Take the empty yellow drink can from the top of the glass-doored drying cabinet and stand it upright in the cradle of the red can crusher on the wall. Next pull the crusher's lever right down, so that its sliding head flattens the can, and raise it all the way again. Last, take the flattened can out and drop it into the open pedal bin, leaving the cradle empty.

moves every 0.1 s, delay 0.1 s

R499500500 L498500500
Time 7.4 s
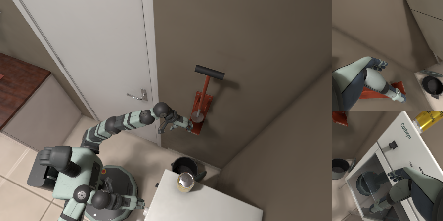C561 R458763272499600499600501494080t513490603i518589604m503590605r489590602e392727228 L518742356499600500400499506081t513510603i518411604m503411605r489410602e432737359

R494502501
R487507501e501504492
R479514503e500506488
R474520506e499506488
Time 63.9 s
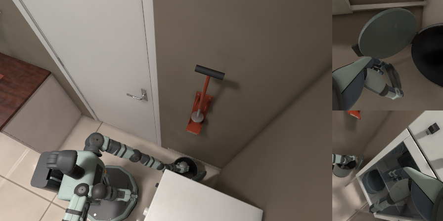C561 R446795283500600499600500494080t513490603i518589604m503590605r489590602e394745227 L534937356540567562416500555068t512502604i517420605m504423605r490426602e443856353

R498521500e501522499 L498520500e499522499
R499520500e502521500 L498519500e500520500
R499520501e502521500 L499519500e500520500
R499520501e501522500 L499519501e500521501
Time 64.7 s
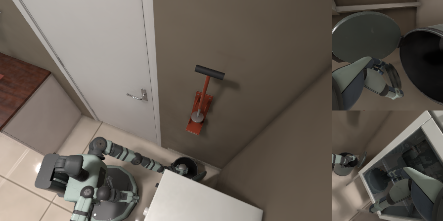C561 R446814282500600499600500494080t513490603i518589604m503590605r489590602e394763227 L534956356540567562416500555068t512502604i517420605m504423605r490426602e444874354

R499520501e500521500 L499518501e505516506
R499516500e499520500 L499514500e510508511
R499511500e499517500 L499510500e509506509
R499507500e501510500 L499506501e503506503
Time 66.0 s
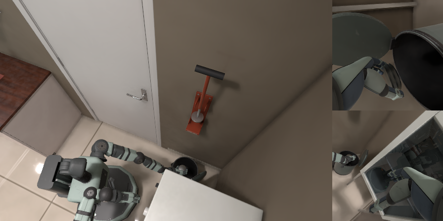C561 R446822282500600499600500494080t513490603i518589604m503590605r489590602e393773227 L534963356540567562416500555070t512503604i517419605m504422605r490425602e447879357

Lm500499500
Lt500503500i500497500m500496500r500496500
Lt500504500i500496500m500492500r500493500
Lr500492500
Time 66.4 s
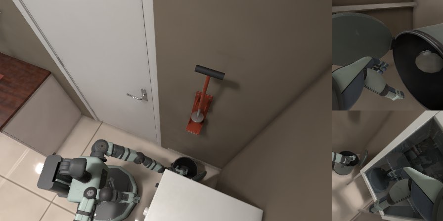C561 R446822282500600499600500494080t513490603i518589604m503590605r489590602e393773227 L534964356540567562416500555078t512506604i517415605m504418605r490421602e447879357

Lr500493500
L498498500
L492494501
L484489502
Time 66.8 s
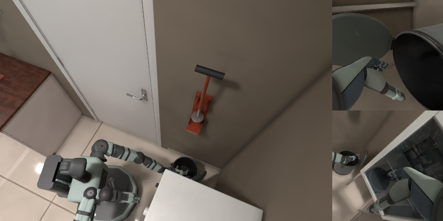C561 R446822282500600499600500494080t513490603i518589604m503590605r489590602e393773227 L533963356541567562416500555081t512508604i517414605m504414605r489414602e449876360

L476482503
L469478503
L465475502
L463474502
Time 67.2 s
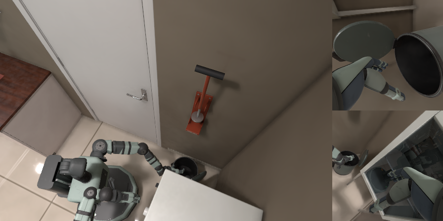C561 R446822283500600499600500494080t513490603i518589604m503590605r489590602e393773227 L521954357541567562416500555081t512508604i517414605m504414605r489414602e455861374

L467476501
L476483501
R499500500 L486490501
L494496500
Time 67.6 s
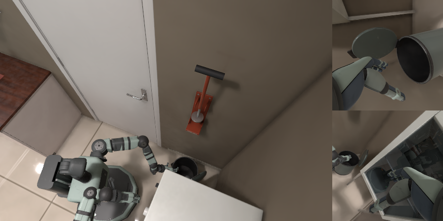C561 R446822283500600499600500494080t513490603i518589604m503590605r489590602e393773227 L510946357541567562416500555081t512508604i517414605m504414605r489414602e455853381

hold
hold
hold
hold
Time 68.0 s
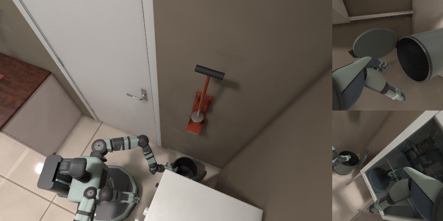C561 R446822283500600499600500494080t513490603i518589604m503590605r489590602e393773227 L510946357541567562416500555081t512508604i517414605m504414605r489414602e455853381

hold
L499500500
hold
hold
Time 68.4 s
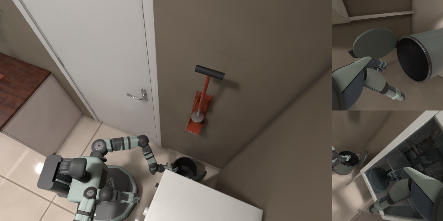C561 R446822283500600499600500494080t513490603i518589604m503590605r489590602e393773227 L510946357541567562416500555081t512508604i517414605m504414605r489414602e455853381

hold
hold
hold
hold
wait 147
done
